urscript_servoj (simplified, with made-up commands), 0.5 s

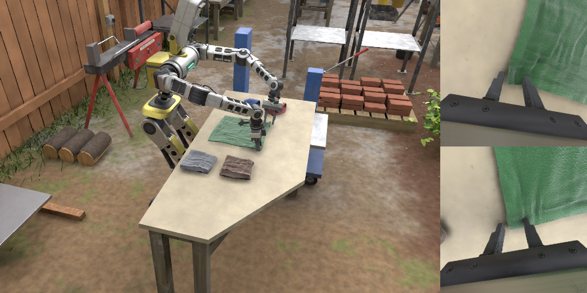R joints 96 34 -120 71 -76 58 29, 570 -231 783, 14 9 -99, -7 99 8, 36. L joints 89 9 -115 48 127 -63 -58, 570 37 784, -5 -35 -94, -100 -6 8, 36. Torso joints 324. Base. Camera 831 -1738 1803, -25 79 -56, 95 30 1
right: servoj([1.6779, 0.6018, -2.0871, 1.2391, -1.3206, 1.0088, 0.5002])
right: rq_move(171)
left: servoj([1.5572, 0.1654, -1.9993, 0.8309, 2.2186, -1.1081, -1.0158])
left: rq_move(171)
set_torso([0.324])
set_base([0.000, 0.000, 0.0000])

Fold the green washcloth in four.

right: servoj([1.7022, 0.6377, -2.0555, 1.2150, -1.2926, 1.0682, 0.3361])
left: servoj([1.5723, 0.1625, -1.9645, 0.7933, 2.1934, -1.0844, -1.0395])
